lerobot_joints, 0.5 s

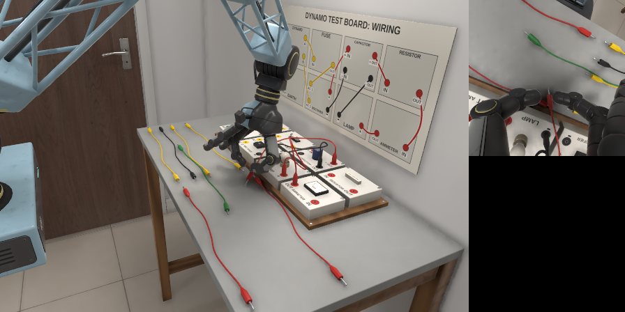R joints 31 47 49 102 146 -67 104, 646 42 59, -28 -3 -96, -32 94 7, 17, tips 0 -22 158, 30 124 158, 0 19 160, -30 123 159. Torso joints 479. Camera 241 -652 503, 42 79 -46, 89 -46 0
{"j1.pos": 30.6, "j2.pos": 46.6, "j3.pos": 49.2, "j4.pos": 102.4, "j5.pos": 145.7, "j6.pos": -66.6, "j7.pos": 104.0, "grip.pos": 11, "thumb_x.pos": 0.0, "thumb_y.pos": -21.6, "thumb_z.pos": 157.8, "index_x.pos": 30.3, "index_y.pos": 124.0, "index_z.pos": 157.6, "middle_x.pos": 0.0, "middle_y.pos": 19.1, "middle_z.pos": 160.1, "ring_x.pos": -30.3, "ring_y.pos": 122.6, "ring_z.pos": 158.9, "t1.pos": 479.4}

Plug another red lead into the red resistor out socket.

{"j1.pos": 29.9, "j2.pos": 48.0, "j3.pos": 48.1, "j4.pos": 102.9, "j5.pos": 144.5, "j6.pos": -64.5, "j7.pos": 104.7, "grip.pos": 11, "thumb_x.pos": 0.0, "thumb_y.pos": -21.4, "thumb_z.pos": 157.8, "index_x.pos": 30.3, "index_y.pos": 125.2, "index_z.pos": 156.8, "middle_x.pos": 0.0, "middle_y.pos": 19.6, "middle_z.pos": 160.3, "ring_x.pos": -30.3, "ring_y.pos": 124.9, "ring_z.pos": 156.0, "t1.pos": 479.5}
